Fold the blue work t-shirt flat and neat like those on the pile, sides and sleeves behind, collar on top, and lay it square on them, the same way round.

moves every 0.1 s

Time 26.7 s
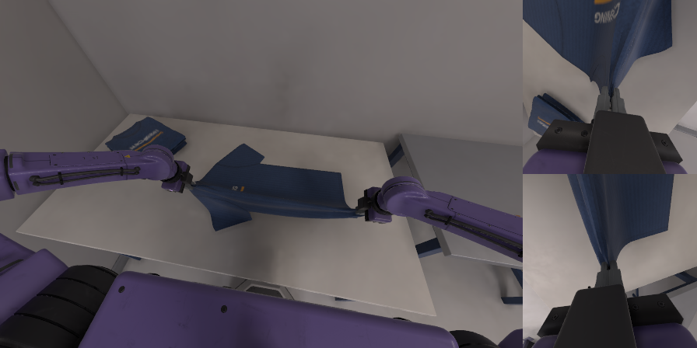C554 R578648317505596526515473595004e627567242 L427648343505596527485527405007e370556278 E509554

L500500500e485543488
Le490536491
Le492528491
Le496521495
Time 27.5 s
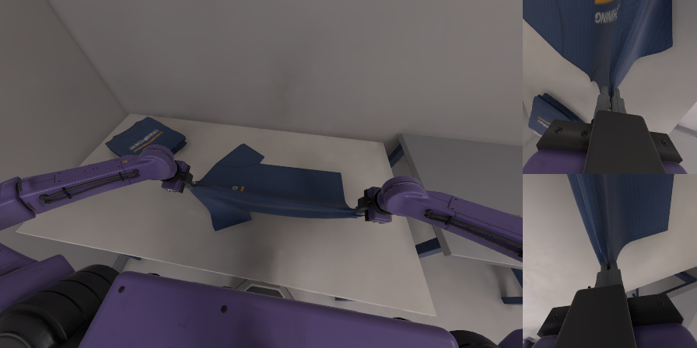C554 R578648317505596526515473595004e626567242 L426648343505596527486527405007e365573273 E509554

hold
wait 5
R500498500501500500500 L500498499
R501495499502500500500 L500495499501501501500
R501490499503499500500 L500490499
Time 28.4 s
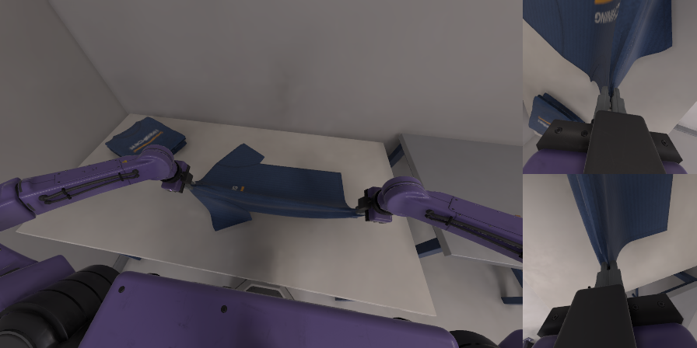C554 R579648317505596527515472595004e627567241 L427648343504596527485527405007e365573272 E509554

R501486499 L500485499502500500500
R500480499502500499500 L500479499503500500500
R500474500503500499500 L500474500503500499500
R499468500504500499500 L500469500503500499500
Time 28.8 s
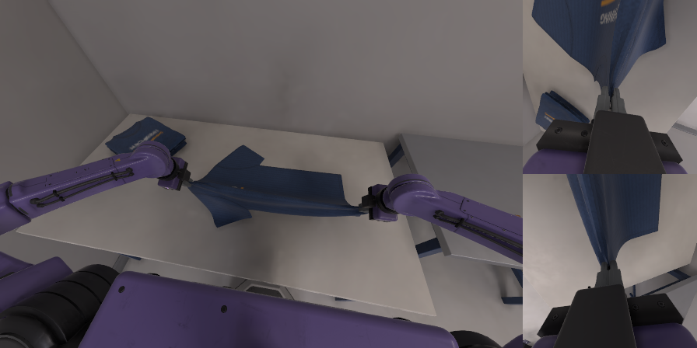C554 R579641317505595530515469594004e627569237 L427641342505595530485530406007e364575269 E509554

R500464500504500499500 L500464500504500499500
R500460500504500499500 L500460499505500500500
R501458500504500499500 L500457499505500500500
R500456500505500499500 L500456500504500500500
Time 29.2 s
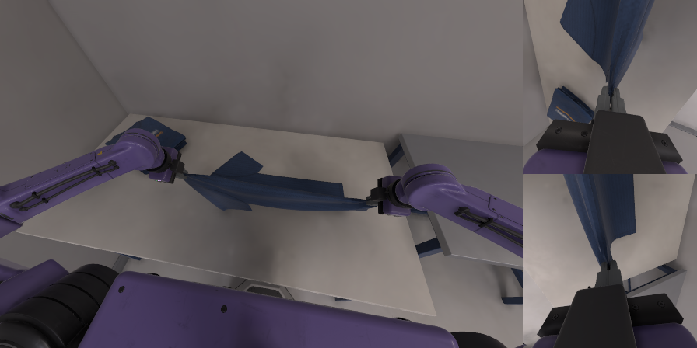C554 R579628317506593535514464592004e628570233 L427628342505593535485535408007e363577265 E509554

R500456501505500499500 L500456500504500499500
R500456501505500499500 L500456500504500499500
R500456500504500499500 L500456500504500499500
R500456500504500499500 L500456500504500500500
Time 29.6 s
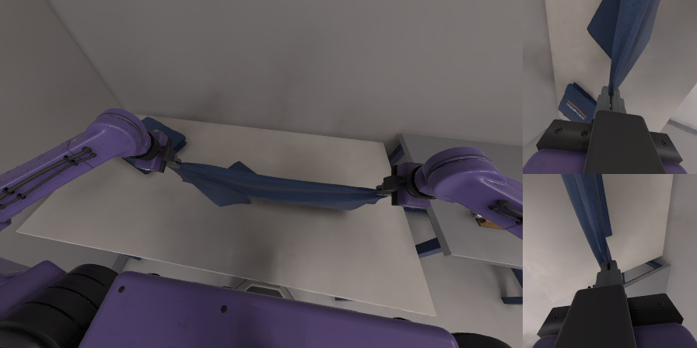C554 R579612317507591541514459590004e628569230 L427612342507592540485540410007e362577264 E509554

R500456500504500499500 L500457499505500500500
R500457499504500499500 L500457498505500500500
R499457497504500499500 L499457497504500499500
R499457494504500499500 L499456494504500499500
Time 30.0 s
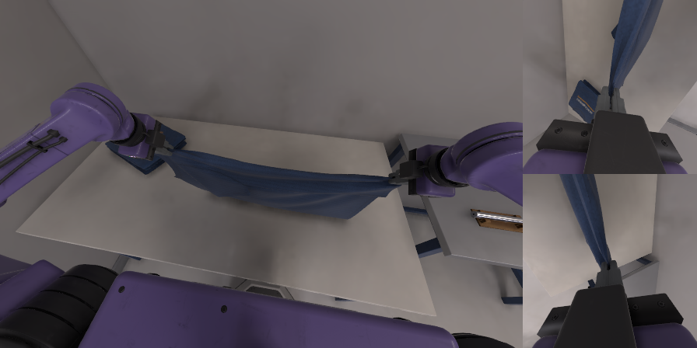C554 R578597317507589545513454588004e627566230 L427597342507589545485545412007e363575265 E509554

R499457492504500500500 L498457492504500499500
R499458489504500500500e499496499 L498457489504500499500
R498458487504500499500e500496499 L498458487504500500500
R498458486504500499500e499494500 L498457485504500500500
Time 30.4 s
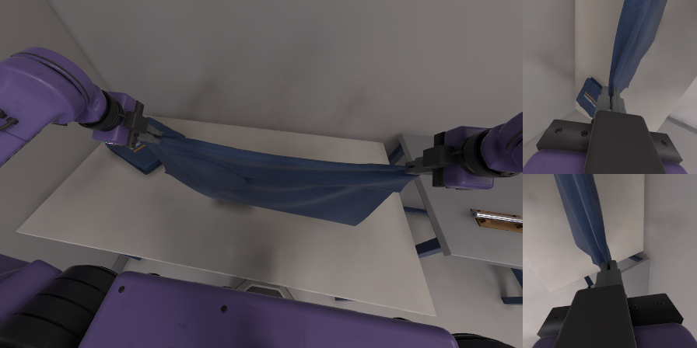C554 R578582314508587549513450586004e627564229 L426582338508587549486550414007e363572265 E509554

R497458485504501499500e499493502 L498458484504500500500
R498460484504501499500e498491500 L497460484503500499500
R497463483503500499500e498491501 L497463484503500499500
R498466485503500500500e498492501 L497467485
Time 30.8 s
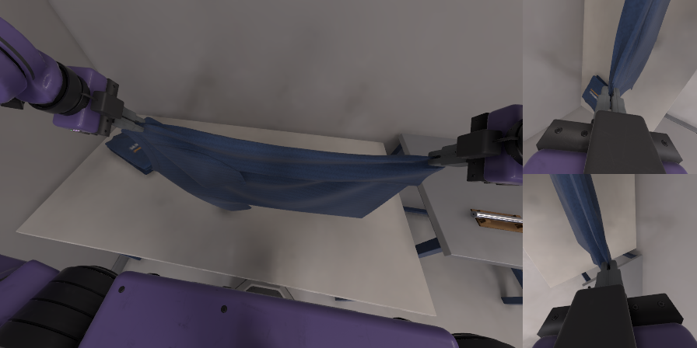C554 R577567308509584553513446583004e627562229 L425568333509584553486554417007e363569265 E509554

R498471486502500500500 L498471486503500500500
R499477489502500500500 L499476489
R499482491 L499481491
R499487494 L499487494501500500500e501497503
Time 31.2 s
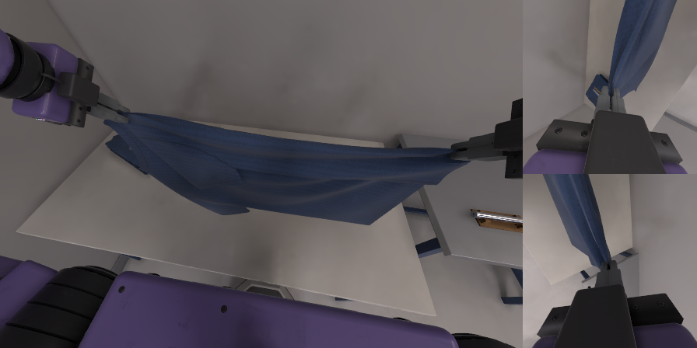C554 R576558304509583555513444582004e626559229 L425558328509583555486556418007e363565265 E509554

R499492496501500500500 L499492496
hold
R500498500
L500499500
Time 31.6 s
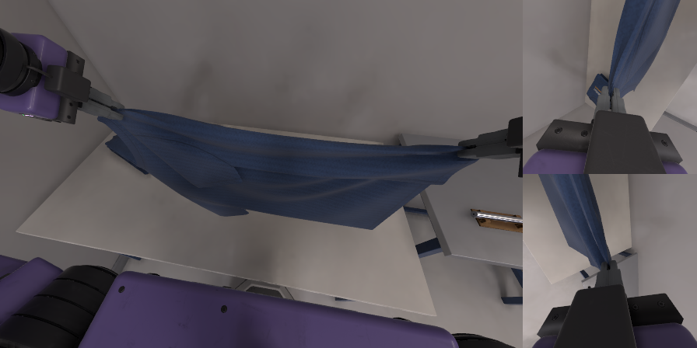C554 R576556303509582556513443581004e626558229 L424556327509583556486556419007e364565266 E509554

hold
hold
hold
hold
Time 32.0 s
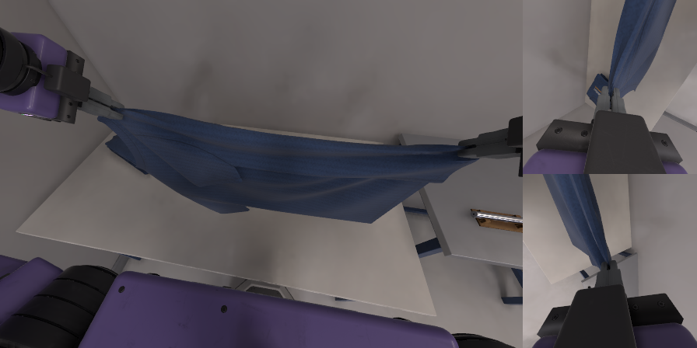C554 R576556303509582556513443581004e626558229 L424556327509583556486556418007e364565266 E509554

hold
hold
hold
hold
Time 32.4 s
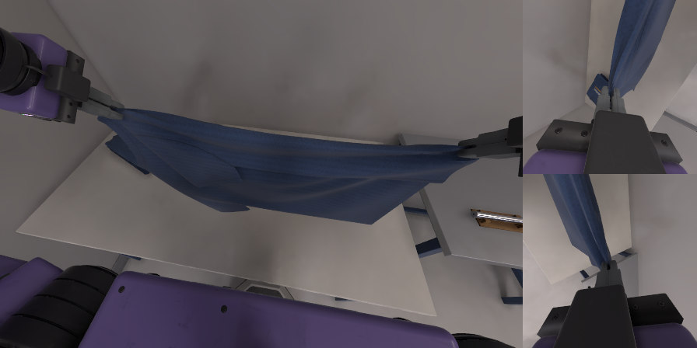C554 R576556303509582556513443581004e626558229 L424556327509583556486556418007e364565266 E509554

hold
hold
hold
hold
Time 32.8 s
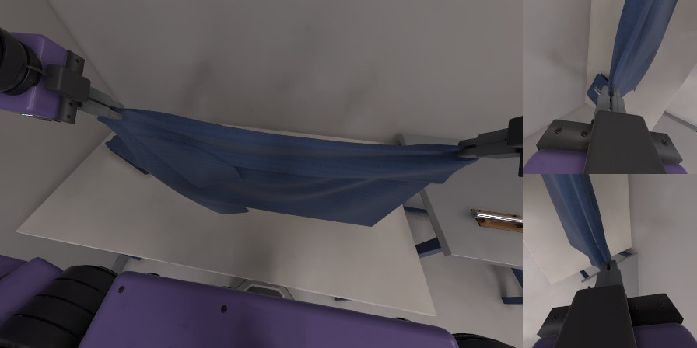C554 R576556303509582556513443581004e626558229 L424556327509583556486556419007e364565266 E509554

hold
hold
hold
hold
hold
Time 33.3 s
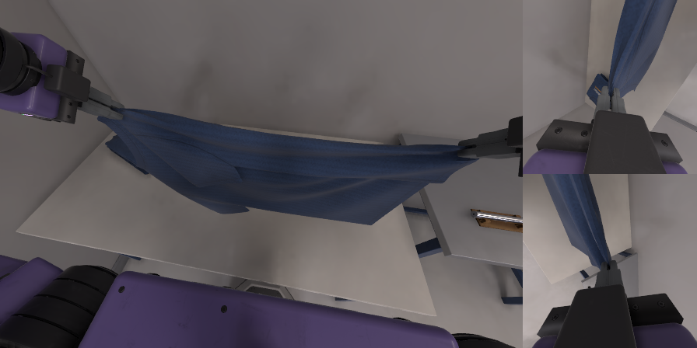C554 R576556303509582556513443581004e626558229 L424556327509583556486556418007e364565266 E509554

hold
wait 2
R501501500 L499501500
R502502501 L499502501
R502505502 L499505502
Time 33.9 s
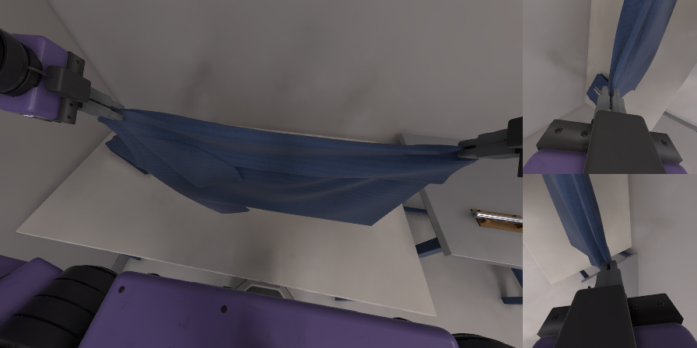C554 R576557303509582556513443581004e626559229 L424557327509583556486556418007e364565266 E509554

R502508503 L500508504
R501512505 L501512506
R502515508 L501515507
R502518510 L502518509
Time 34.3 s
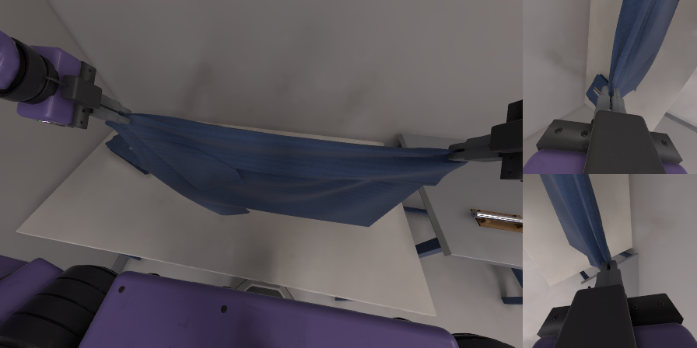C554 R577561305509582556513443581004e626561229 L424561330509583556486556418007e363567265 E509554

R502520512 L502520512
R502523514 L502523515
R503525517 L502525517
R504526520 L503526519
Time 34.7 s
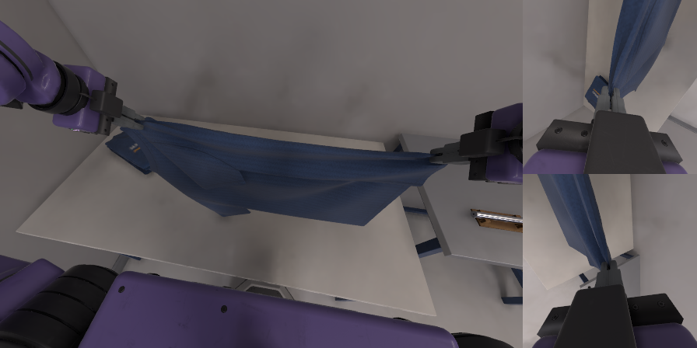C554 R578569310509583556513444582004e627563229 L425569335509583555486556418007e363570265 E509554

R504526522 L503526522
R504526524 L504526524
R504526525 L504526525
R504525526 L504526526
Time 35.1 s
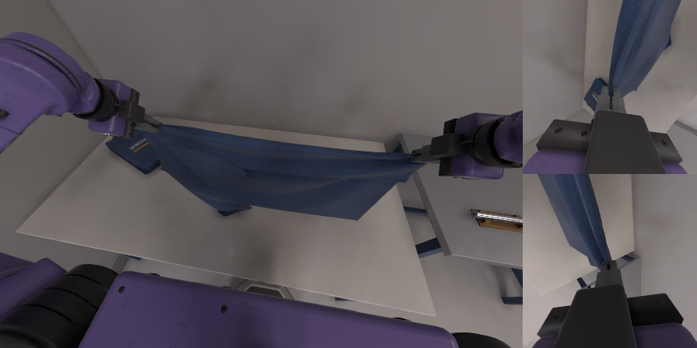C554 R579579319509583556513444582004e627565231 L427579343509583555486556418007e363571266 E509554

R504524527 L504525527
R505524528 L504524528
R505524528e500501512 L504524528
R505524528e499500514 L504524528
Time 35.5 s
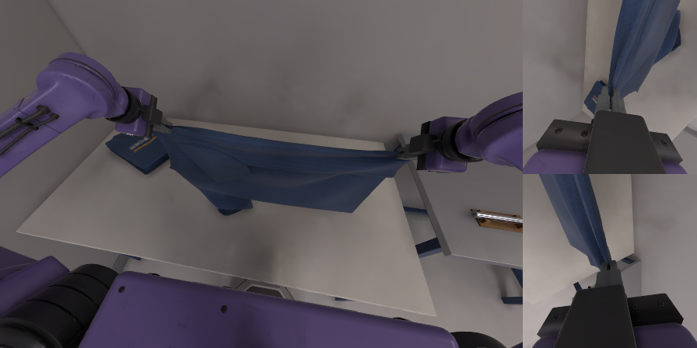C554 R581588329509583556513444582004e627564234 L428588353509583555486556418007e364569269 E509554

R505524528e499501515 L505524528
R505524528 L505524528
R504524528 L504524527
R504524527 L504525527
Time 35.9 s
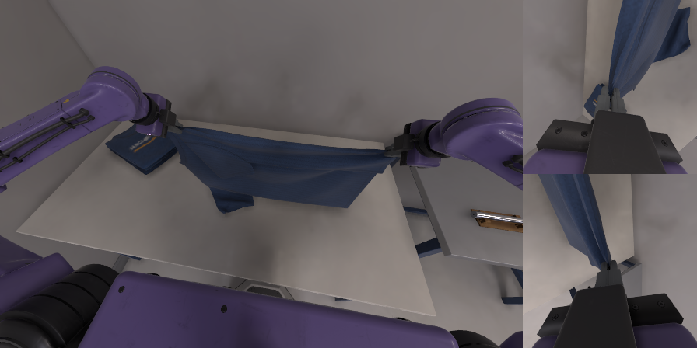C554 R582596339509583556513444582004e626564240 L430597363509583555486556418007e366566274 E509554

R505525527 L504525527e507497516
R505525527 L504525526e508498517
R505525527 L504525526e509498518
R504525526 L504524526e509499518
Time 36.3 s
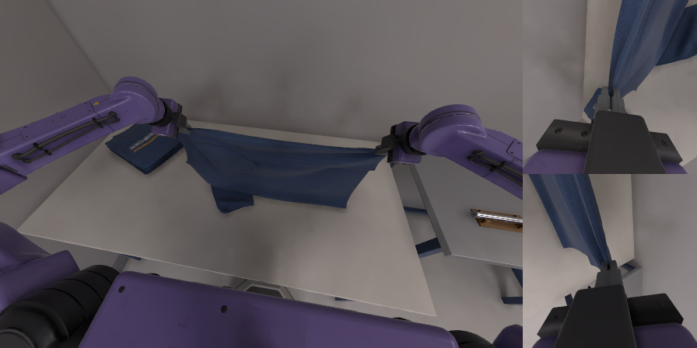C554 R584605348509583556513444582004e625564246 L431606372509583555486556418007e369565280 E509554

R504524526 L504525527e510499519
R504525526 L504525527e511498519
R504524527 L504525526
R504524526 L504524525
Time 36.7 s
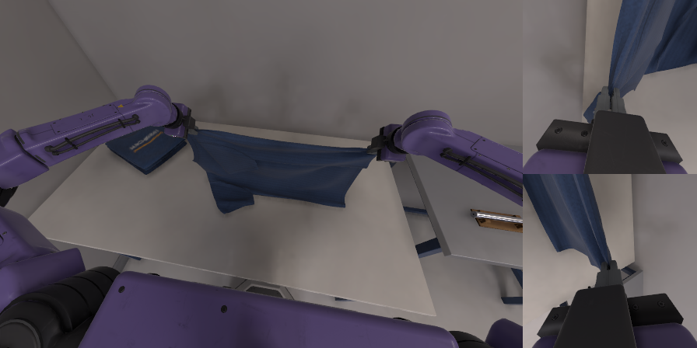C554 R585615357509583556513444582004e623564253 L433615382509583555486556418007e373564287 E509554

R504523525 L504522524
R504521522 L504521522
R504518520 L503518520
R503515517 L503515517
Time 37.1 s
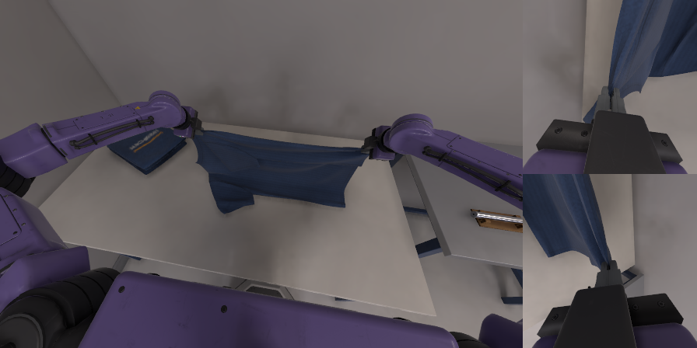C554 R587622365509583556513444582004e621564260 L434622389509583555486556418007e377564293 E509554

R503512515 L502513515
R502511511 L502510512
R502508509 L501509509
R501506506 L501506506
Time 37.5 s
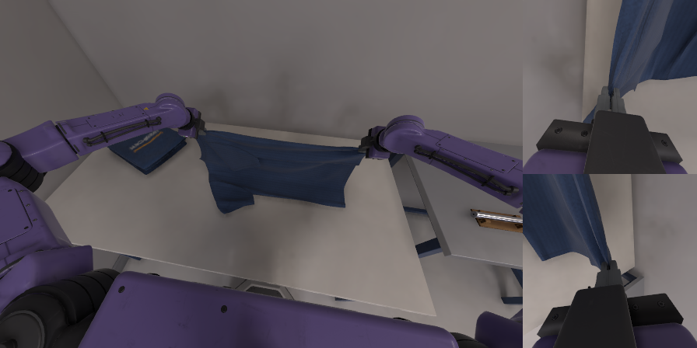C554 R587626369509582556513443581004e619565264 L435626393509583555486556418007e380564297 E509554

R501503504 L500503504
L500501502
hold
R500500500
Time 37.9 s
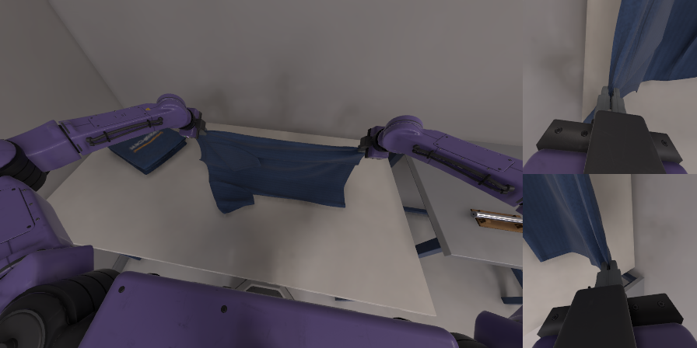C554 R587627370509582556513443581004e618565265 L435627394509583556486556419007e381565298 E509554

hold
hold
hold
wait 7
R500500498 L500500498
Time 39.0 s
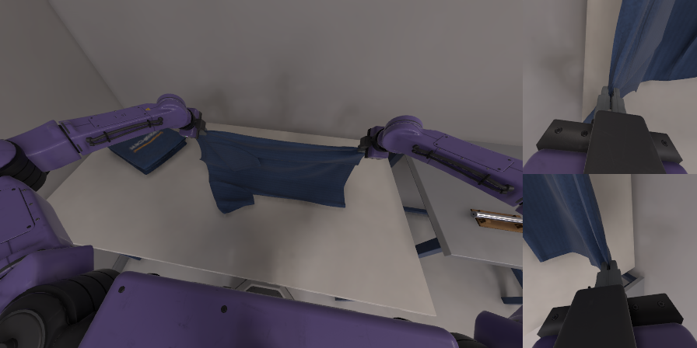C554 R587627370509582556513443581004e618565265 L435627394509583556486556419007e381565298 E509554

R500501497 L499501497
R499503494 L499502494
R499504492 L498504492
R498506488e505506492 L498506489
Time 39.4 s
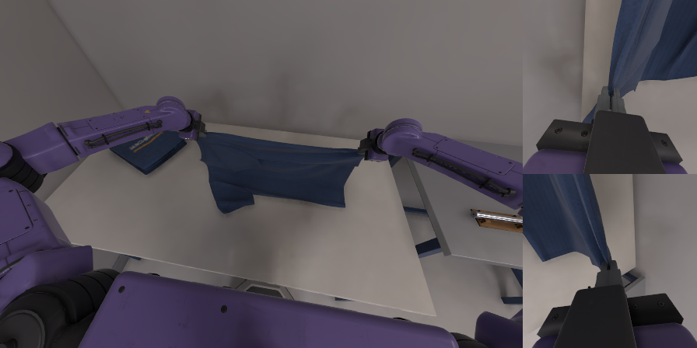C554 R587628368509582556513443581004e619565264 L434628392509583556486556419007e380565297 E509554

R498508486 L498508486
R498511482 L497510482
R497512480 L497512479
R496515476 L496515476
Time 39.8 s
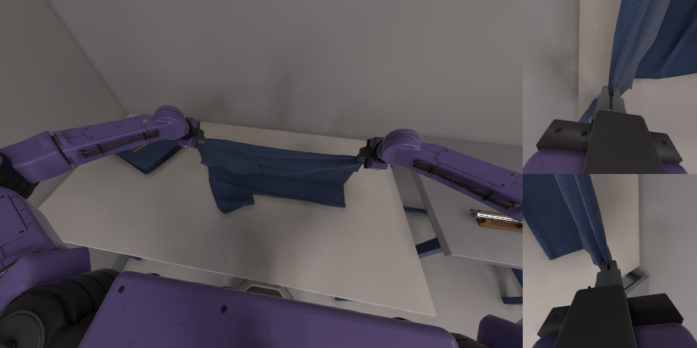C554 R586631362509582556513443581004e621567260 L433632386509583556486556419007e377566293 E509554

R495517474 L496517474
R496519473 L495519473
R496520472 L495519472
R496520472 L496519473
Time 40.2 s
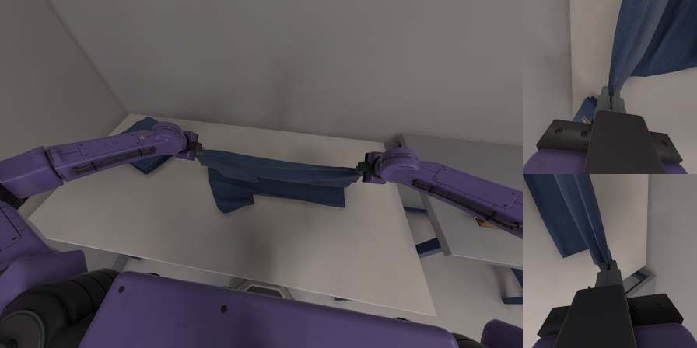C554 R585638352509582556513443581004e624570254 L432638377509582556486557419007e373569288 E509554

R496520473 L496520473
R496520473 L496521473
R496520474 L495521473
R496521474 L495521473
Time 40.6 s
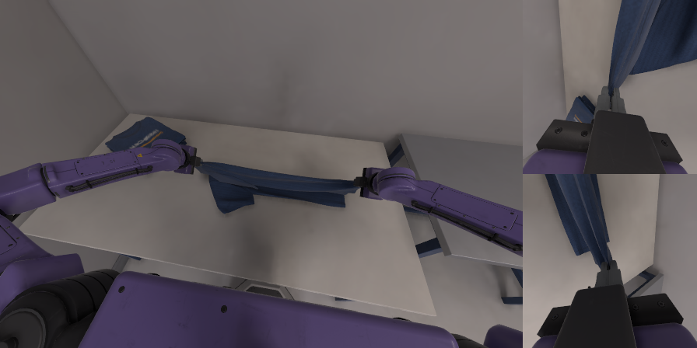C554 R583645343509582556513443581004e625573249 L430645367509583556486556419007e369572282 E509554

R496522474 L496521474
R496522475 L496522475
R496523475 L496523476
R497523476 L496523476
